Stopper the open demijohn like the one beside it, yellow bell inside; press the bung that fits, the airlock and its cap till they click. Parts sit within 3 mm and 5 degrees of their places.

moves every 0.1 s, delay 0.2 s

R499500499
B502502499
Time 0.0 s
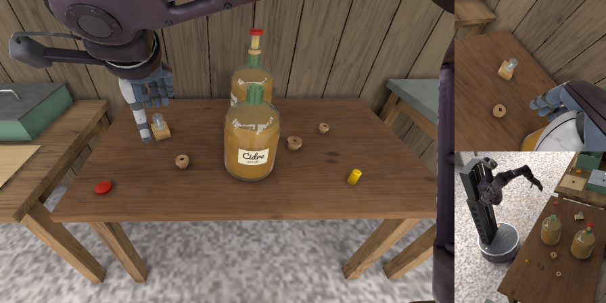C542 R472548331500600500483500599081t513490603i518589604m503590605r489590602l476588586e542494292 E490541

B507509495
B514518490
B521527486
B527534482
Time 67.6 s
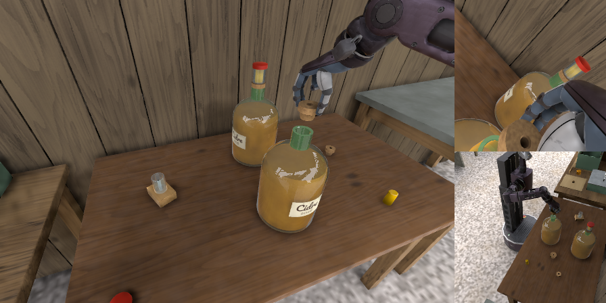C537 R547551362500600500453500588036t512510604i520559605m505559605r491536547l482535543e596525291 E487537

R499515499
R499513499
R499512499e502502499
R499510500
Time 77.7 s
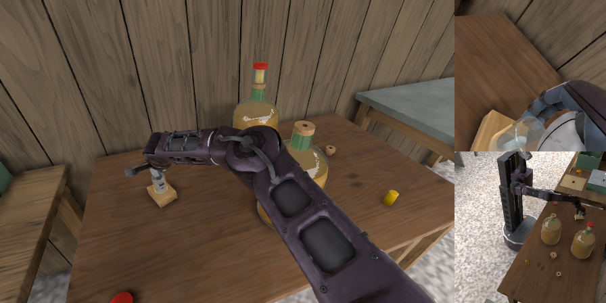C537 R451618376500600500453500588039t512513604i520564605m505565605r492534556l482533550e516553320 E487537

Rt500499500i500501500m500495500
Rt501503500i500499500m500499500
Rt501511498i499495499m500496498r500500498l500500498
R500500499t501514498i499494499m500496498
Rt500510498i499495499r500500497l501500498
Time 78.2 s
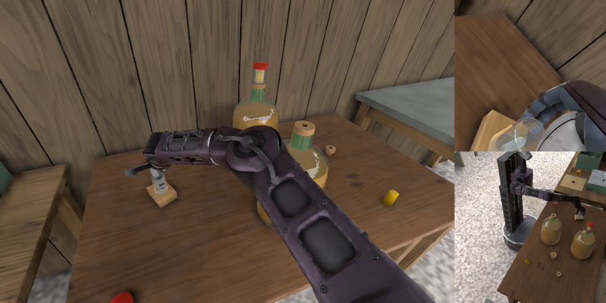C537 R451618376500600500453500588036t512513605i520563605m505561606r492534556l482533550e516553320 E487537

Rt500511498l501501498
Rr500500498
Rr500500498l500500498
Ri500494499m500495498r500500498l500500498
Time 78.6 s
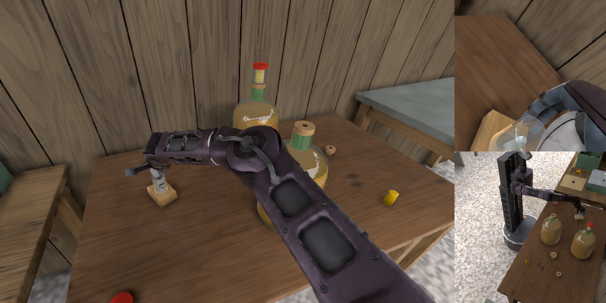C537 R451618376500600500453500588034t512515604i520562605m505561605r492534553l482533547e516554320 E487537

hold
R500496499r500500498l500500498
R500491499
R500484499
R499478499t501511498m500495499r500501498l500501499
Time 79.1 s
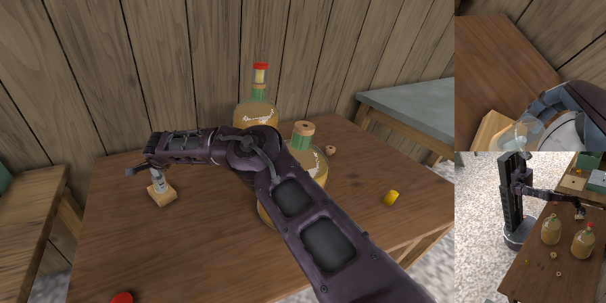C537 R451617376500600500453500588034t512515604i520562605m505561605r492534550l482534545e516553320 E487537

R500473499
R501472499t501512498i499494499l500501499
R507469498m500494499r500501499l500501499
R516464496t501513498
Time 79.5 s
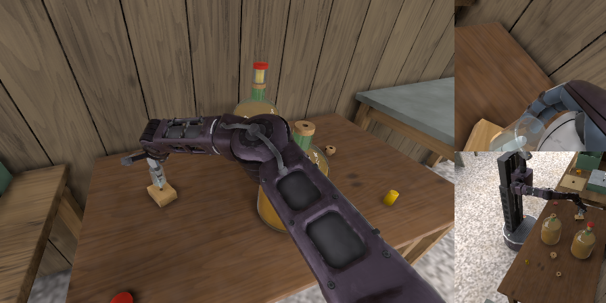C537 R451608376500600500453500588034t512515604i520562605m505561605r492535548l482534543e518549321 E487537

R526459495i499493499m500494498
R534457494t502514498m500493498
R539457493t502516497i499492499
R542457492e544470493
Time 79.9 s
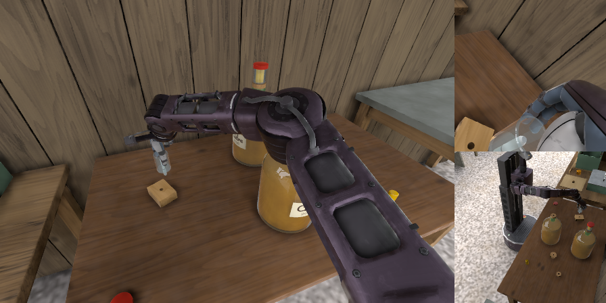C537 R457595375500600500453500588033t512516604i520562605m505561605r492536547l482535543e526539321 E487537

R543458492e544473490
R544460492e543478489
R545461492499499500500e543483487
R546461492e542485485
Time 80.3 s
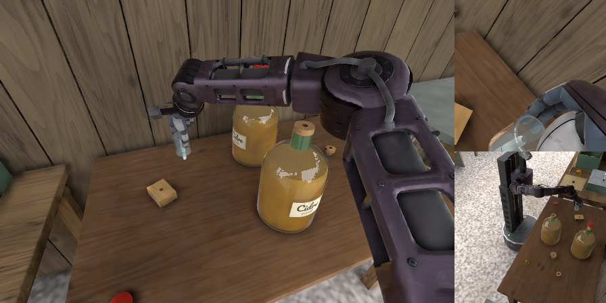C537 R476576372500600501453499588033t513516604i520562605m505561605r492536547l482535543e544527319 E487537

R546462491
R547463491500500499500
R547465492
R548464492
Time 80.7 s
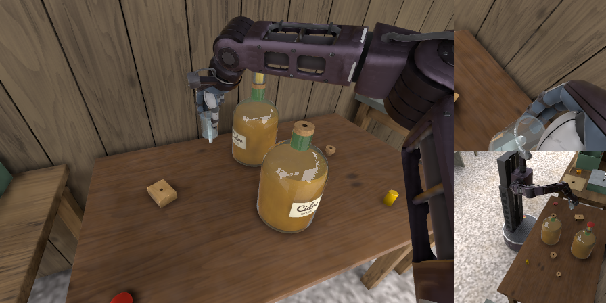C537 R496560369499600500452500588033t513516604i520562605m505561605r492536547l482535543e562521313 E487537

R549465492e531495480
R548466491e528495479
R549467491e525492477
R549469491e522491476
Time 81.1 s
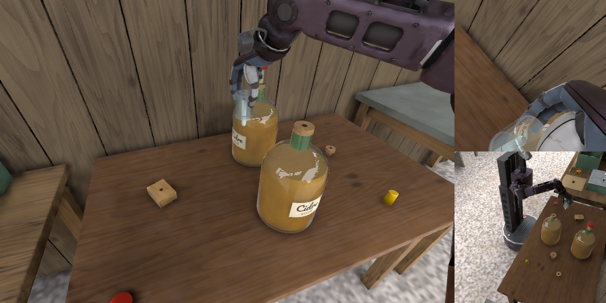C537 R516546366500600500452500588033t513516604i520562605m505561605r492536547l482535543e576519305 E487537

R549471492e520492477
R546475492e517494479
R539485493e514497483
R528496495500501499500e513502488
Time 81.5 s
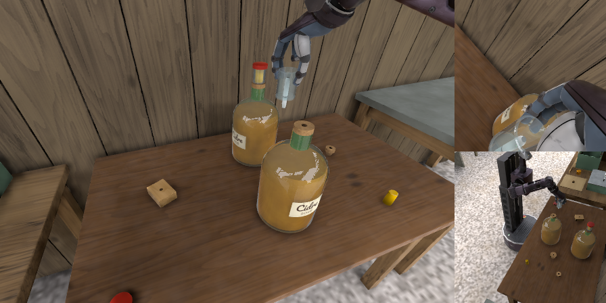C537 R536533363500600500452500588033t513516604i520562605m505561605r492536547l482535543e586516295 E487537

R517506498
R506511499
R500510499
hold
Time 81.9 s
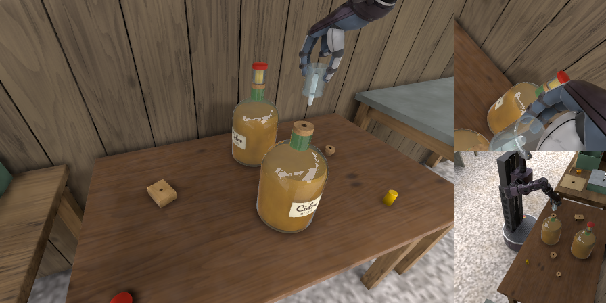C537 R547533361500600500453500588033t513516604i520562605m505561605r492536547l482535543e591516290 E487537

R499501499
hold
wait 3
R498499499
hold
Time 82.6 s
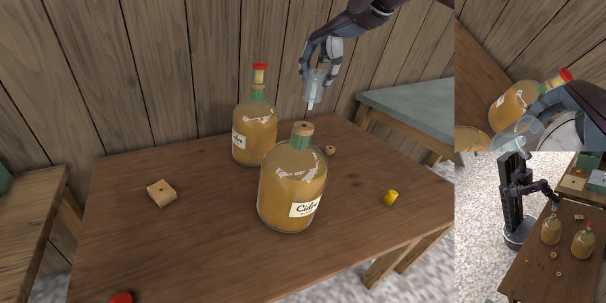C537 R547535361500600500453500588033t513516604i520562605m505561605r492536547l482535543e592518290 E487537

hold
hold
R499506500499500501500
R499512500498500502500
R499518500498500503500
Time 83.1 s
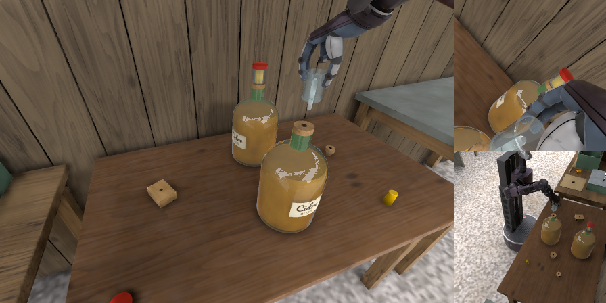C537 R547535361500600500453500588033t513516604i520562605m505561605r492536547l482535543e592518290 E487537

R499521500498500502500
R500520499498500501500
R499516499
R499514499
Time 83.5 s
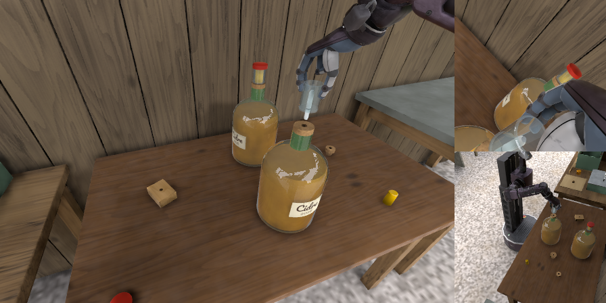C537 R547542361497600497453501588033t513516604i520562605m505561605r492536547l482535543e594521291 E487537

R499513499
R499512499e504504498
R500510499e503502497
R499506499
